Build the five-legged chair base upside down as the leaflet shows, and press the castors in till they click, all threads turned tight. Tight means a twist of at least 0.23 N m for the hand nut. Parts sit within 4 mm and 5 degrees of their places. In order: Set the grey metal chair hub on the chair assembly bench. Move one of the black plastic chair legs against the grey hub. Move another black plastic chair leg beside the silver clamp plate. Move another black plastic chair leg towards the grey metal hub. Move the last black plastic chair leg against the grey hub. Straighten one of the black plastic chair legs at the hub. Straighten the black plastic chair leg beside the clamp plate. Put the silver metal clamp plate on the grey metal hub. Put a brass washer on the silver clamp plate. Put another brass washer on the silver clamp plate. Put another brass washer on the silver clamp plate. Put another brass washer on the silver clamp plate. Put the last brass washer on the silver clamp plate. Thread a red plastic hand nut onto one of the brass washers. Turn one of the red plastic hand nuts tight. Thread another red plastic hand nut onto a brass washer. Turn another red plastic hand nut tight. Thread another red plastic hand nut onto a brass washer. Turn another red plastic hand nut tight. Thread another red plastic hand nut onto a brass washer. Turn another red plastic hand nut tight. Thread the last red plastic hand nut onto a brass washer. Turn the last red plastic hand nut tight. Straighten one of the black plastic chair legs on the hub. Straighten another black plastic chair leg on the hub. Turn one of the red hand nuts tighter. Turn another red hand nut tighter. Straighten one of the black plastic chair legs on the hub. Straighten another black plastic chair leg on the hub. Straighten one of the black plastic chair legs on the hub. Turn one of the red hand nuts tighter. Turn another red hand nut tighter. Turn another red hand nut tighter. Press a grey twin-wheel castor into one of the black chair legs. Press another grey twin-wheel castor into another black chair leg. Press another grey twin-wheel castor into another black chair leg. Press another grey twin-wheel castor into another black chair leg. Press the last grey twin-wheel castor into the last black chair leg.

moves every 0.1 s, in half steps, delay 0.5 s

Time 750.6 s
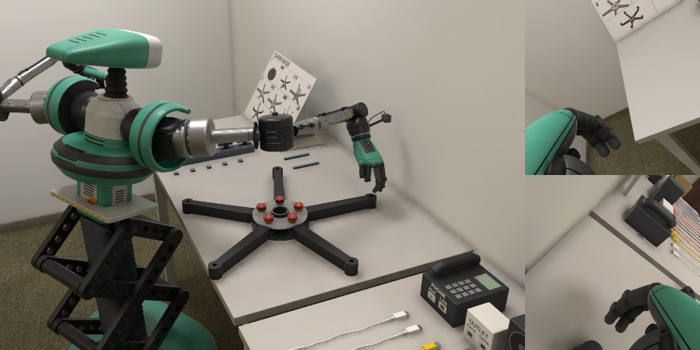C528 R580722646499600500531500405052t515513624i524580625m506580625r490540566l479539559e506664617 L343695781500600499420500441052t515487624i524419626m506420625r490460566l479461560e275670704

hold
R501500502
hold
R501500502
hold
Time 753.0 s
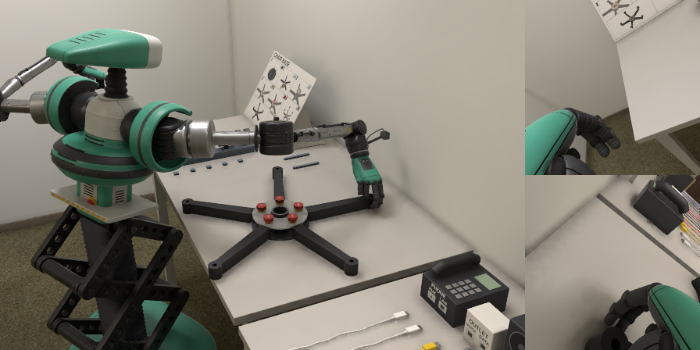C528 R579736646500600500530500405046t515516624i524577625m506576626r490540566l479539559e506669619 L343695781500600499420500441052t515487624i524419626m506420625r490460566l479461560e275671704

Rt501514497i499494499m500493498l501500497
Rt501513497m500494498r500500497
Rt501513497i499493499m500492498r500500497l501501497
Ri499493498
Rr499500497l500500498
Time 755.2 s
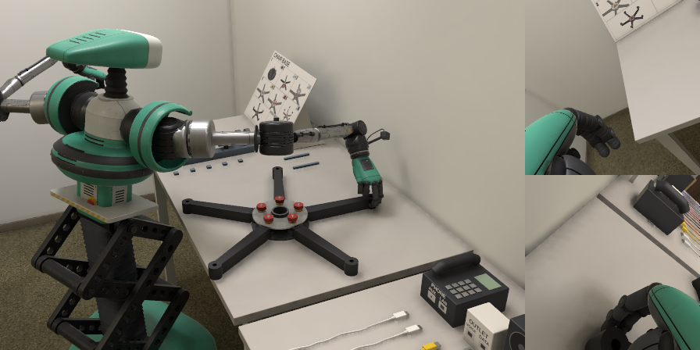C528 R579736646500600500531500405029t515523624i524567625m506566625r490542556l478542551e506669619 L343695781500600499420500441052t515487624i524419626m506420625r490460566l479461560e275670704

hold
Rt500507499i500497500m500497499
Rt499500500i500499500m500499500
Rt500499500i500501500m500501500
Rt500499500i500502500m500502500
Rt500499500i500503500m500503500
Rt500498500i500503500m500503500
Rt500492500i500509500m500510500r500500503l500499503
Rt500491500i500510500m500511500r500499504
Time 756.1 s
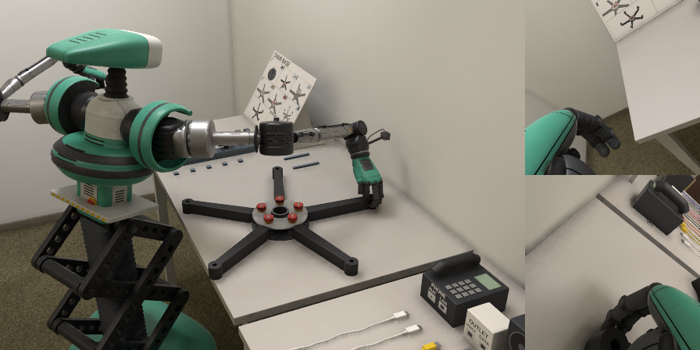C528 R579736645500600500530500405031t515521625i524567625m506567626r490542556l478542551e506669618 L343695781500600499420500441052t515487624i524419626m506420625r490460566l479461560e275670704

Rt500495500r500498507l501498506
Rl500499503
Rr500499504
Rl500500502
Rr500500502
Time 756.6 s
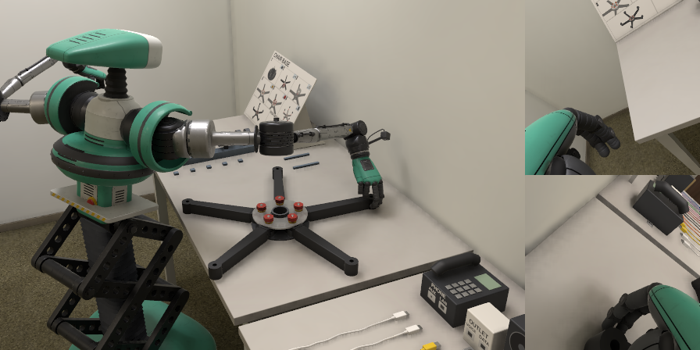C528 R579736645500600500530500405040t515518625i524573626m506572626r490542557l478541551e506669618 L343695781500600499420500441052t515487624i524419626m506420625r490460566l479461560e275670704

hold
Rl501500501
Rl501500501
R500492500
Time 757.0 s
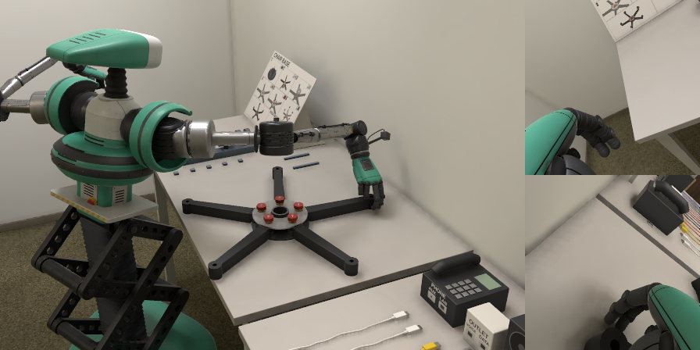C528 R579736645500600500530500405053t515513625i524580625m507580626r490540563l478540556e506669618 L343695781500600499420500441052t515487624i524419626m506420625r490460566l479461560e275670704

R500476500l500499501
R500458500
R499448498
R499450498
R500456500
R500470500
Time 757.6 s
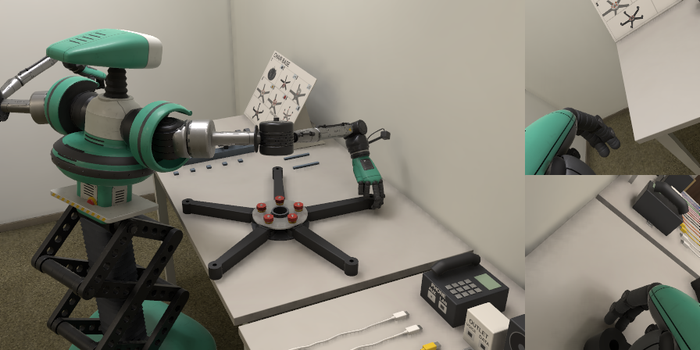C528 R579735645500600500530500405053t515513625i524580625m507581626r490540566l479540559e506668618 L343695781500600499420499441052t515487624i524419626m506420625r490460566l479461560e275671704

R500486500
hold
hold
hold
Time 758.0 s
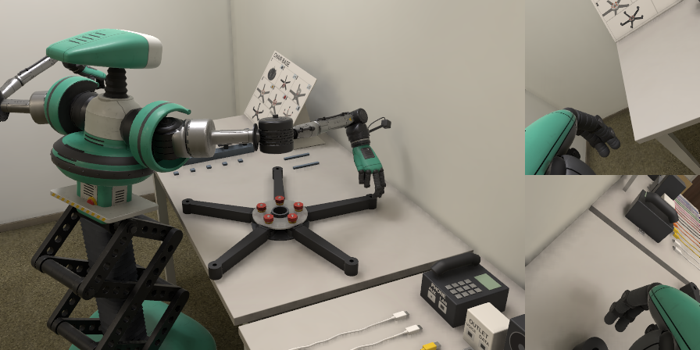C528 R579725645500600500531500405053t515513625i524580625m507581626r490540566l479539559e506665616 L343695781500600499420500441052t515487624i524419626m506420625r490460566l479461560e275670704

hold
hold
R501500502
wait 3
R486490497499482498500e497490463
R470482494499462498500e488486421
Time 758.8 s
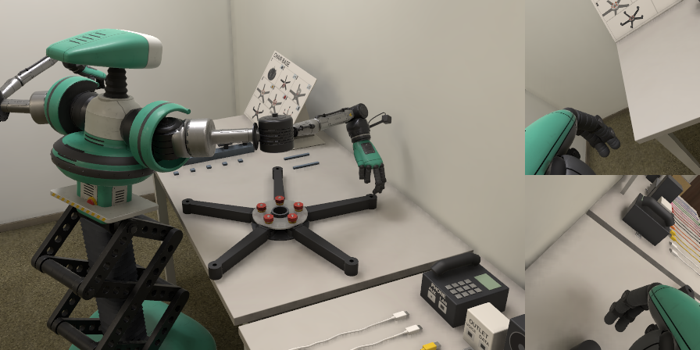C528 R579722645499600500530500405053t515513625i524580625m507581626r490540566l479539559e506664616 L343695781500600499420500441052t515487624i524419626m506420625r490460566l479461560e275670704

R453474489502446499500e480492394
R445470488502436499500
R440470488500428500500
R440468488498426501500
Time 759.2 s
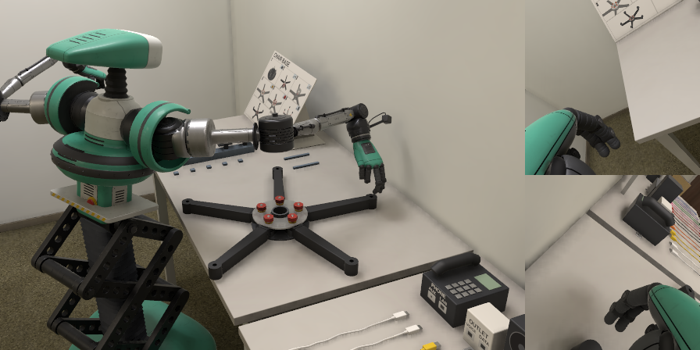C528 R579722646499600500530500405053t515513625i524580625m507581626r490540566l479539559e506664616 L343695781500600499420500441052t515487624i524419626m506420625r490460566l479461560e275671704

R440470488498428501500
R440470488499428498500
R441470485500426500500
R441470485498426501500e437540432
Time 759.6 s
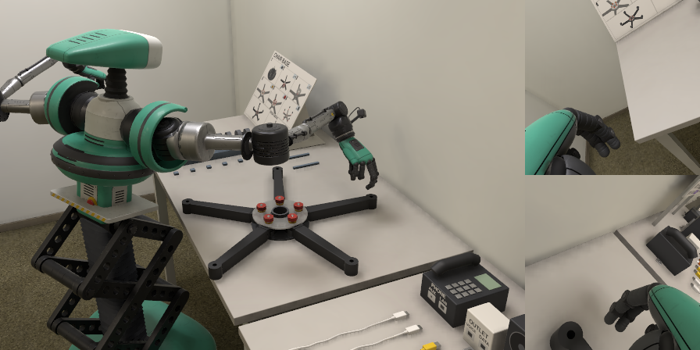C528 R569718644500600500567500426053t515513625i524580625m506581626r490540566l479539559e502663597 L343695781500600499419500441052t515487624i524419626m506420625r490460566l479461560e275671704

R440472488498428501500e439542444
R440474488498428501500e440538452
R441474485498428501500e440534458
R441474485498426501500e446534469
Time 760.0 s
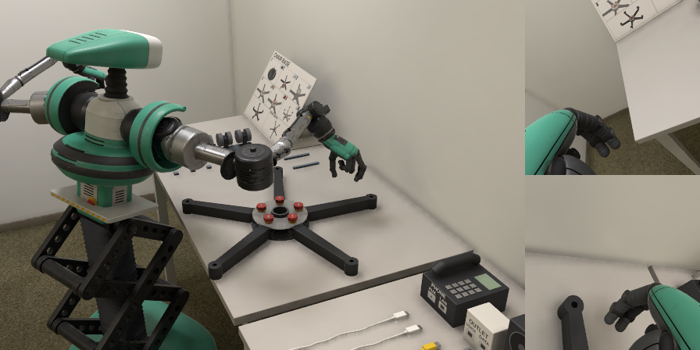C528 R556712641501600500596500471053t515513625i524580625m506581626r490540566l479539559e491669576 L343695781500600499420499441052t515487624i524419626m506420625r490460566l479461560e275671704

R440472488499426503500e456530478
R442474487499428503500e465528485
R443474489499428503500e476522492
R446476488497432503500e485512495
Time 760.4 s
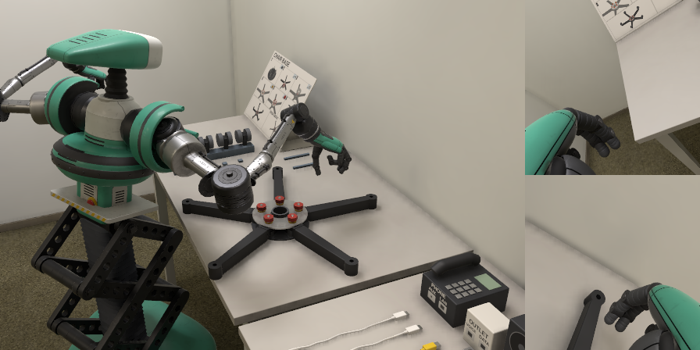C528 R544706639501600499597500524053t515513625i524580625m506581626r490540566l479539559e478677563 L343696781500600499419499441052t515487624i524419626m506420625r490460566l479461560e275671704

R456480491497446503500e496508500
R470484494500462504500
R484492497501478504500
hold
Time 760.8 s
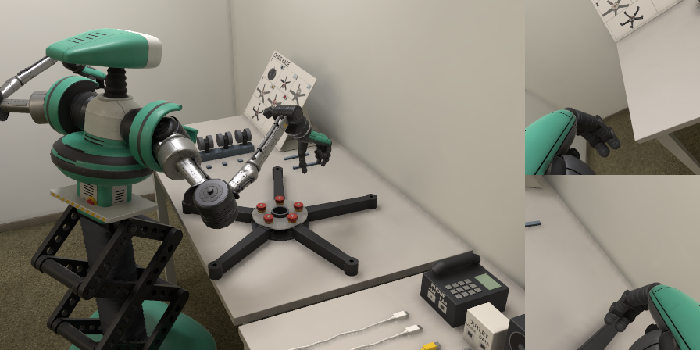C528 R531700637501600500571499570053t515513625i524580625m506581626r490540566l479539559e468684558 L343695781500600499420500441052t515487624i524419626m506420625r490460566l479461560e275670704

hold
hold
B499498498
B497493492
